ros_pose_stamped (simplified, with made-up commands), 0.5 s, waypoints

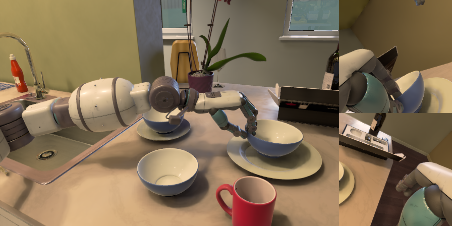R 823 -101 273, 0 0 -100, 100 0 0, 119, tips 21 -14 152, 30 130 154, 6 130 155. L 873 197 95, 45 -35 -82, -61 54 -57, 0, tips 21 -48 152, 29 -68 154, 6 -68 155. Camera 336 -134 428, 57 71 -40, 76 -64 -6
right_pose: {position: {x: 0.8231, y: -0.1012, z: 0.2727}, orientation: {x: -0.708, y: -0.707, z: 0.000, w: 0.000}}
right_gripper: {position: 0.1190}
right_thumb: {thumb_x: 0.0213, thumb_y: -0.0135, thumb_z: 0.1519}
right_index: {index_x: 0.0300, index_y: 0.1296, index_z: 0.1536}
right_middle: {middle_x: 0.0057, middle_y: 0.1302, middle_z: 0.1545}
left_pose: {position: {x: 0.8730, y: 0.1974, z: 0.0953}, orientation: {x: -0.397, y: 0.867, z: -0.267, w: 0.137}}
left_gripper: {position: 0.0000}
left_thumb: {thumb_x: 0.0215, thumb_y: -0.0482, thumb_z: 0.1524}
left_index: {index_x: 0.0291, index_y: -0.0684, index_z: 0.1545}
left_middle: {middle_x: 0.0060, middle_y: -0.0683, middle_z: 0.1549}

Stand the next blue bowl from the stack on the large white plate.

right_pose: {position: {x: 0.8228, y: -0.1009, z: 0.2727}, orientation: {x: -0.708, y: -0.707, z: 0.000, w: 0.000}}
left_pose: {position: {x: 0.8736, y: 0.1978, z: 0.0776}, orientation: {x: -0.400, y: 0.864, z: -0.270, w: 0.144}}
left_gripper: {position: 0.0005}
left_thumb: {thumb_x: 0.0225, thumb_y: -0.0703, thumb_z: 0.1434}
left_index: {index_x: 0.0295, index_y: -0.0521, index_z: 0.1477}
left_middle: {middle_x: 0.0065, middle_y: -0.0588, middle_z: 0.1500}
